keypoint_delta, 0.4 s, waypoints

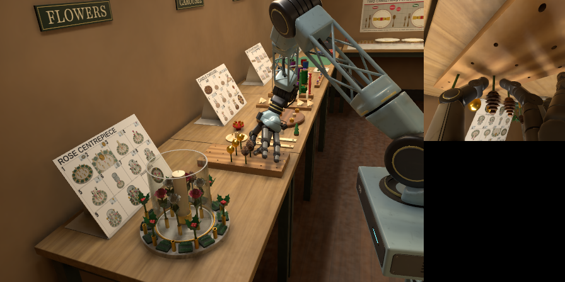R 138 624 1277, -50 84 -20, 37 0 -93, 22, tips 0 -24 176, 30 124 157, 0 21 178, -30 122 159. Camera 692, -3 41 91, 100 7 0

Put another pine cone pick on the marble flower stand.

R488511495499500505502500496t500500500i500500500m500501500r500504496
